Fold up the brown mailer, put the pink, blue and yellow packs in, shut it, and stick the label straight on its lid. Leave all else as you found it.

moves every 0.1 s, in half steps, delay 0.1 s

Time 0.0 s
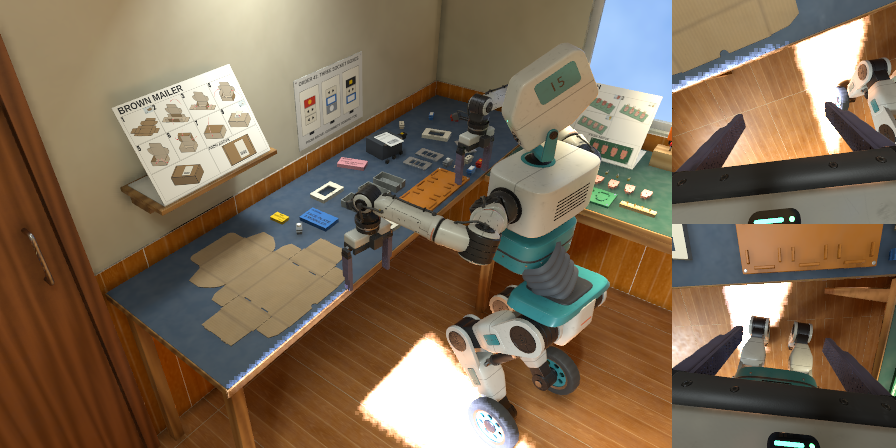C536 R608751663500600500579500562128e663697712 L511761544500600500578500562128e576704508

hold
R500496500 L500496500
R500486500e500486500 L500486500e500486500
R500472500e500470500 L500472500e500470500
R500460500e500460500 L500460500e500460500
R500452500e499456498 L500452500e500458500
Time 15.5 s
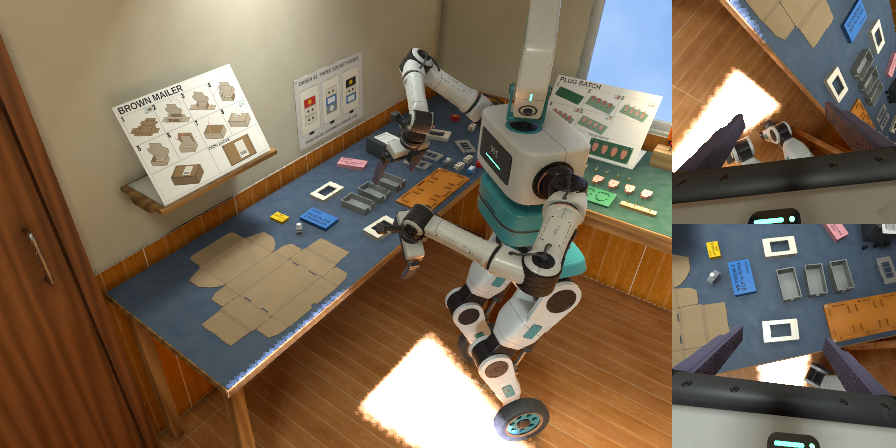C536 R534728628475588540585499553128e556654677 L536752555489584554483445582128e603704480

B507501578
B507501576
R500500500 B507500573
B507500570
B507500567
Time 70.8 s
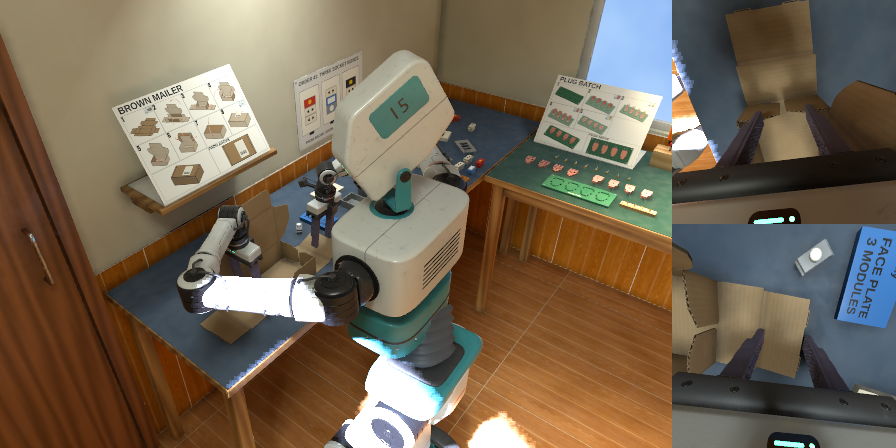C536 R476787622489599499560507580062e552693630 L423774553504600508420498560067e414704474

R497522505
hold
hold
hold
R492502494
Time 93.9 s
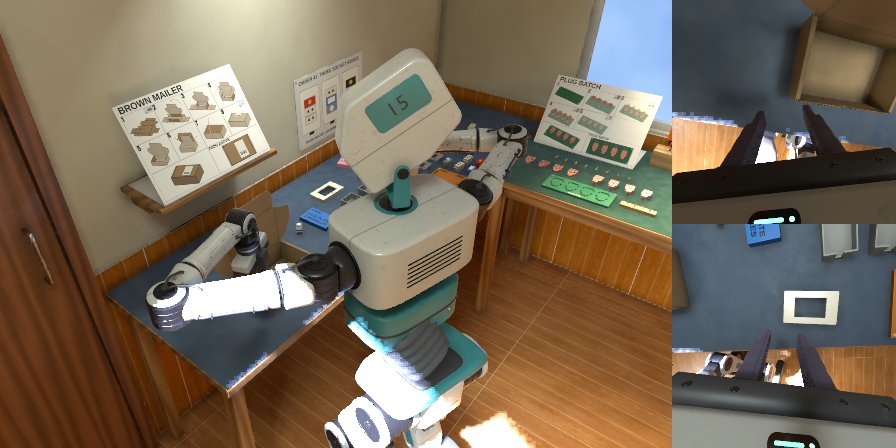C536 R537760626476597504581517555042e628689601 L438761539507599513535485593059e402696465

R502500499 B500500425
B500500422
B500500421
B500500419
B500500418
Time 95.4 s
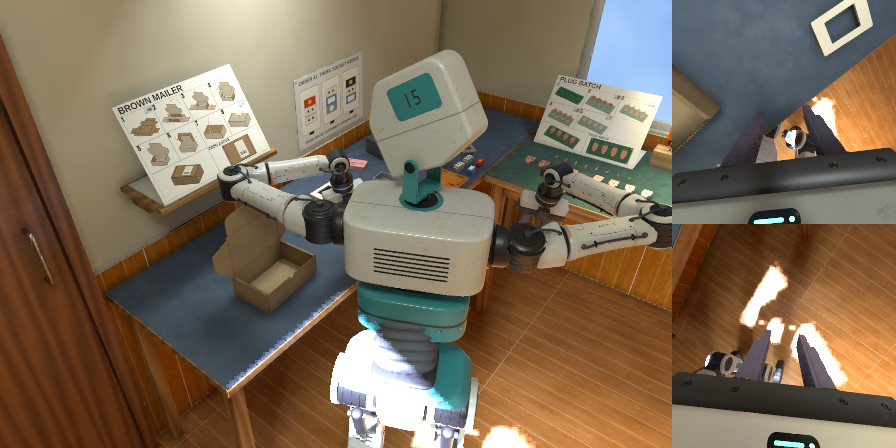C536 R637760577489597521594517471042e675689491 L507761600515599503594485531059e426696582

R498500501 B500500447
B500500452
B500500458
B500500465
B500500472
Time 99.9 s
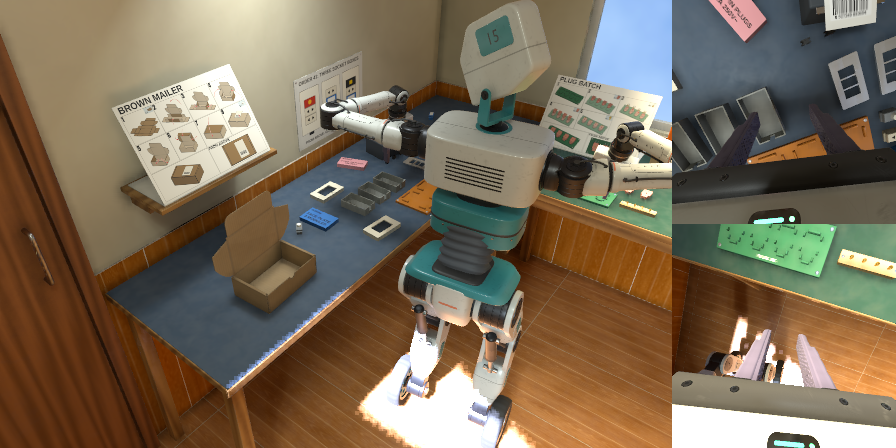C536 R712760644494597523584517449042e728689555 L544767732498600508577496563079e488697679

L405512571505464509500
L405512571504464511503
L406512570504464511500
L414510566505466509500
L430508553504472507500
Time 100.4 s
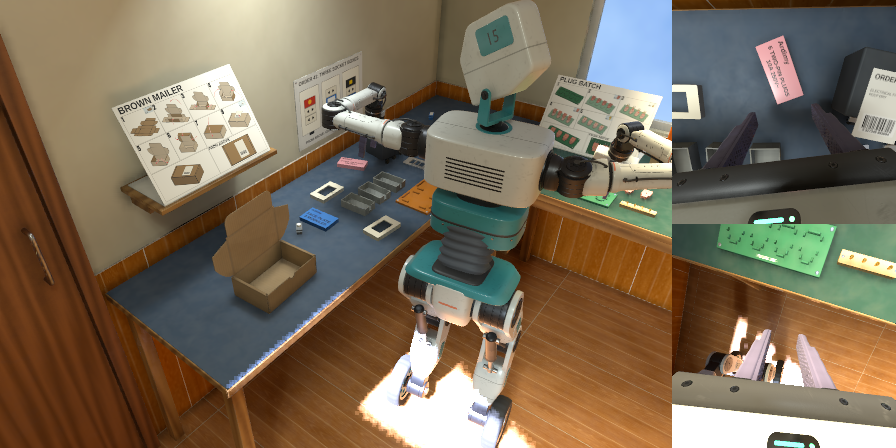C536 R712760644494597523584517449042e728689555 L515771754485599507547501588086e491698683

L453506537504482507500e514498519
L477502520504492505500
L494500508502498501503
hold
hold
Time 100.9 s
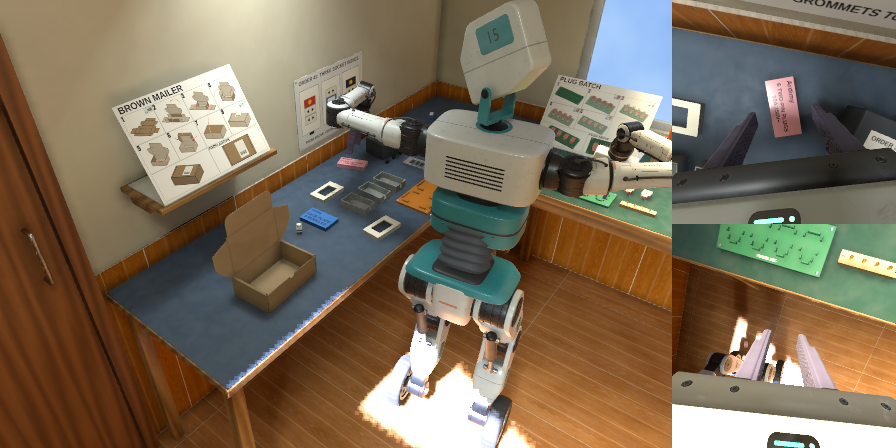C536 R712761644494597523584517449042e728689555 L505772760481598507536500593086e493698685

hold
hold
hold
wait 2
L498524499500498500500
L495550497
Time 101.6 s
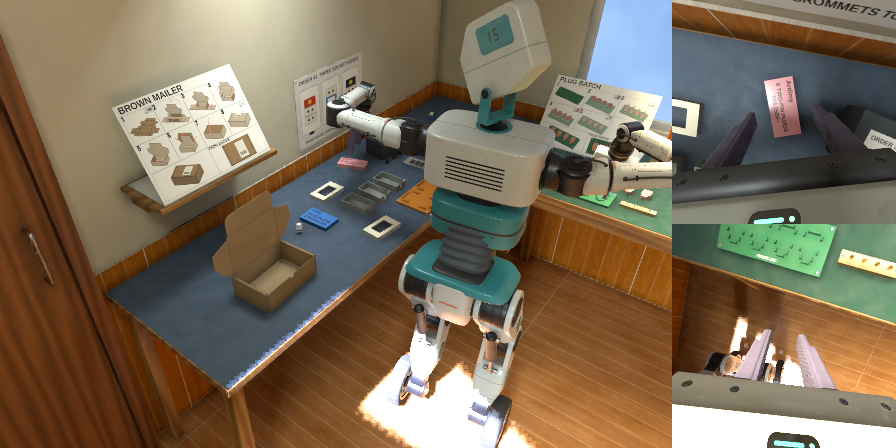C536 R712760644494597523584517449042e728688555 L506772761481598508536500593089e493698685

L495564497500498500500
L495566497
L496556499
L496542501
L500524500
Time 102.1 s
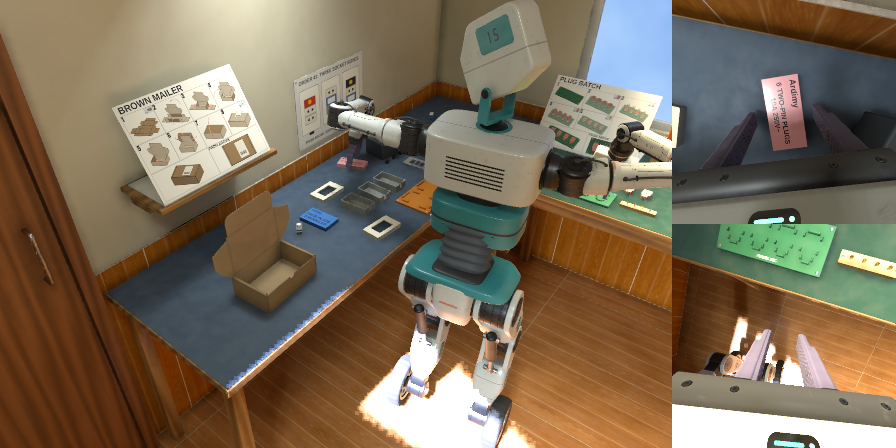C536 R712760644494597523584517449042e728689555 L504789760480598507535500594089e495701687

hold
hold
L498498501500498500462
hold
hold
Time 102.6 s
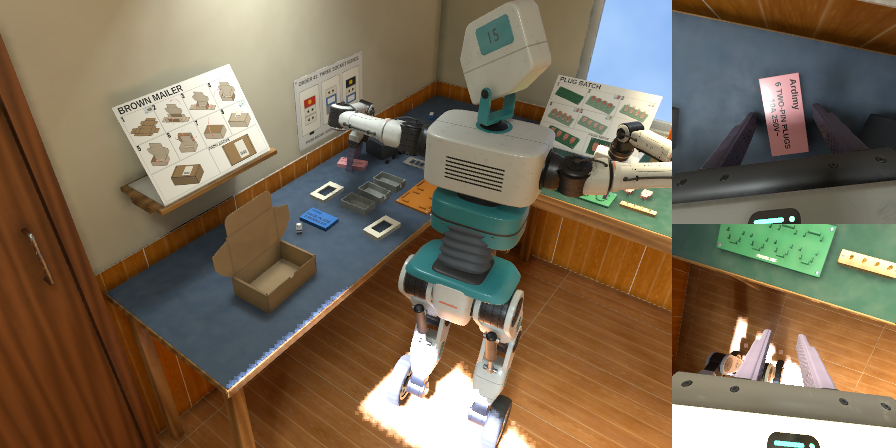C536 R712760644494597523584517449042e728689555 L504790760480598507534500594089e495701687

hold
hold
hold
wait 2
L500498500500500500492
L502480499
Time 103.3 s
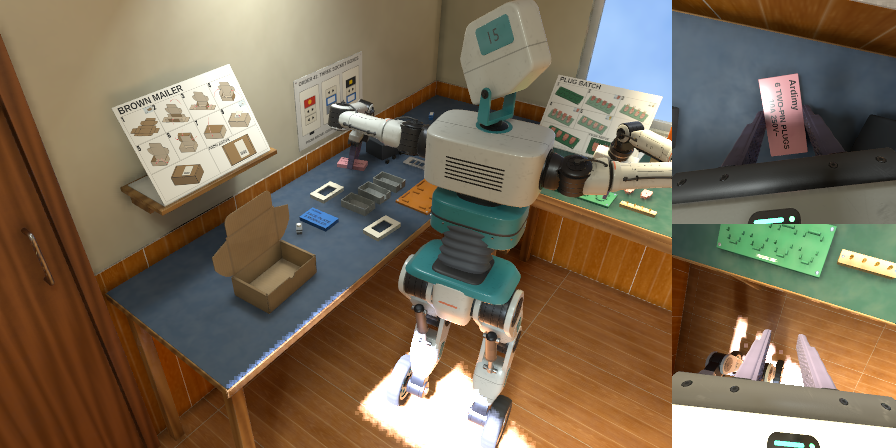C536 R712760644494597523584517449042e728689555 L504790760480598507534500594057e495701687

L502456499
L503438497
L504430499
L502438499500500500500
L504454499
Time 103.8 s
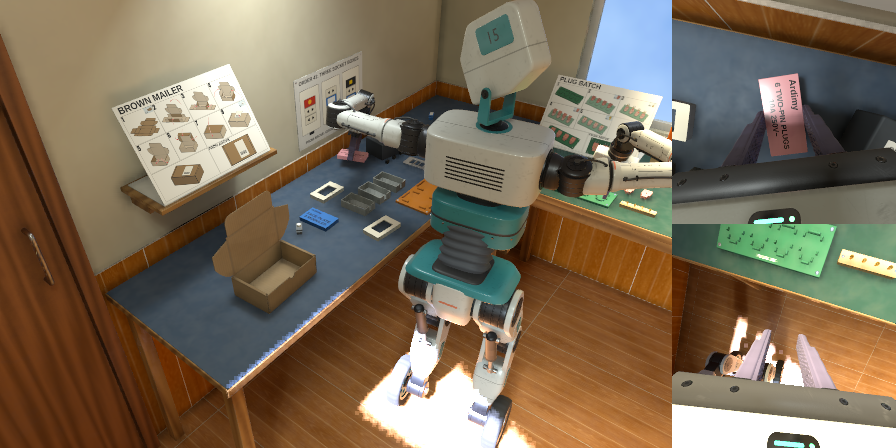C536 R712760644494597523584517449042e728689555 L505776760481598507535500594057e492698685

L502476499
L500492500
hold
hold
L520486490
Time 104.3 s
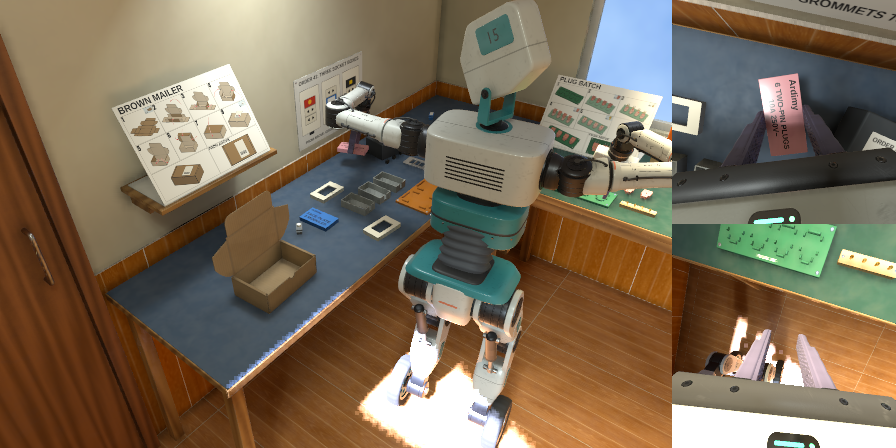C536 R712760644494597523584517449042e728689555 L505772760481598507535500594057e492698685

L545470476500502500500
L568456463500506500500
L588452452500510500500
L599462447498522501500
L606474445498534499500
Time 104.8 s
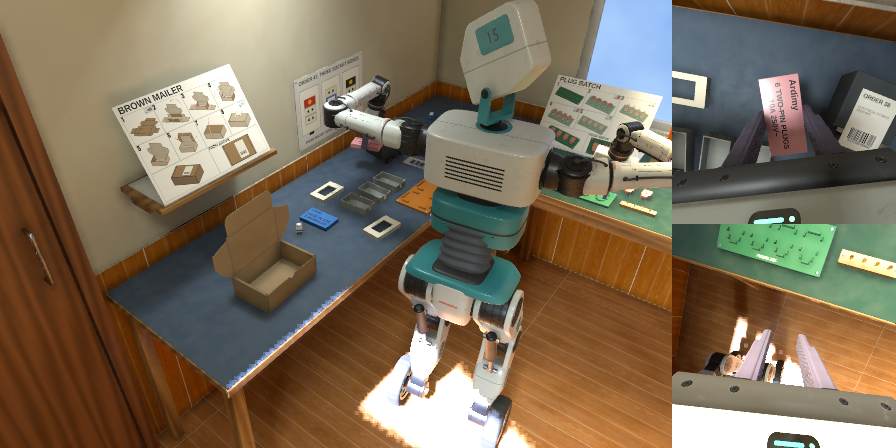C536 R712760644494597523584517449042e728688555 L525761749481598510544499590057e491697683

L610486441498542499500
L612492441498548501500
L612494443498550501500
L612494443498550499500
L612494441498548499500e537498539
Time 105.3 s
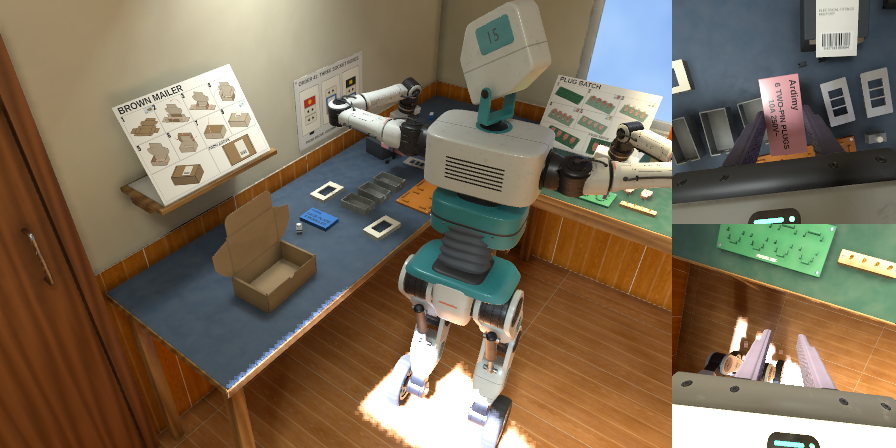C536 R712760644494597523584517449042e728688555 L552758735486598517575500566057e495697687

L612494441498548499500
L612492443499550498500
L610494441499550498500
L610492441498548501500
L612492441498548501500
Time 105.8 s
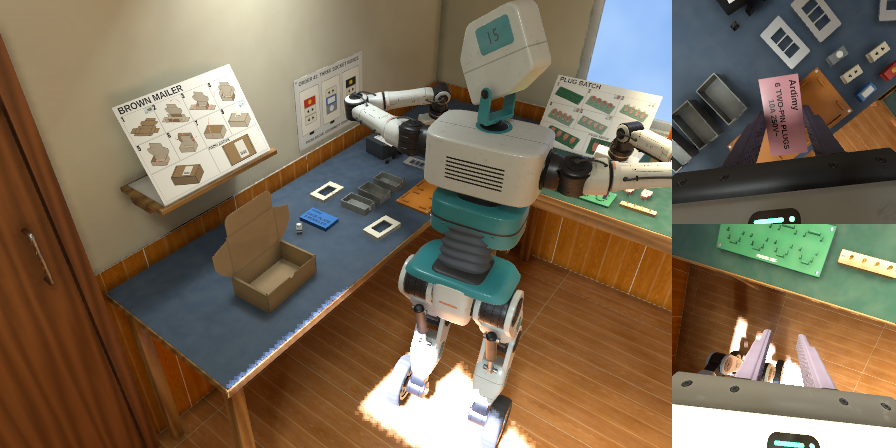C536 R712760644494597523584517449042e728689555 L582757718495598521597500525057e509698699

L612492441499550498500
L610492441499550498500e592494533
L610492441499548498500e598490527
L612492441499548498500
L608494442500548500500
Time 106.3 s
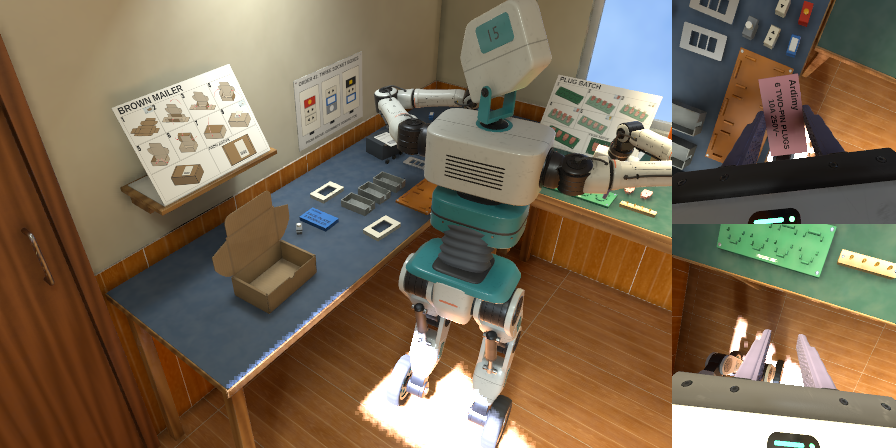C536 R712760644494597523584517449042e728688555 L613754702504598520598500478057e536697709

L601494446500546500500
L581494457499536498500
L557494468499524498500
L530496482499512498500
L509498495499504498500
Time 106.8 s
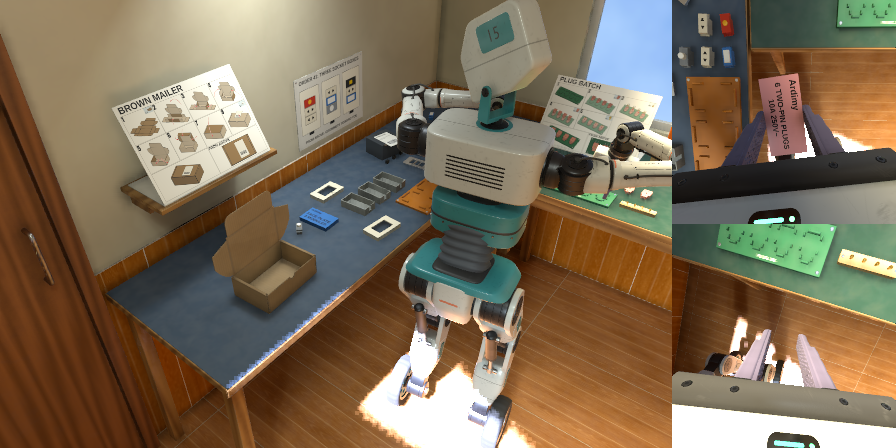C536 R712761644494597523584517449042e728688555 L636753689510598518585501447057e561697710

hold
L498500501
hold
B496500500
B488500500
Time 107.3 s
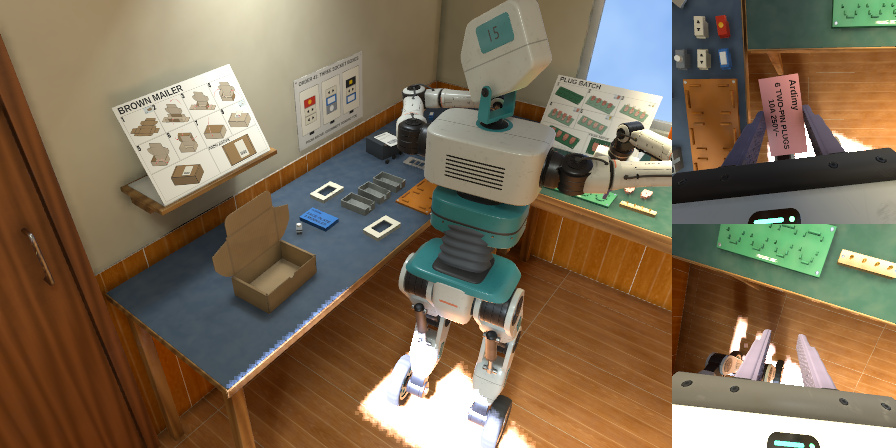C536 R712761644494597523584517449042e728688555 L636753689511598517584500447057e561697710

B478500500
B468500500
B460500500
B453500500
B447500500
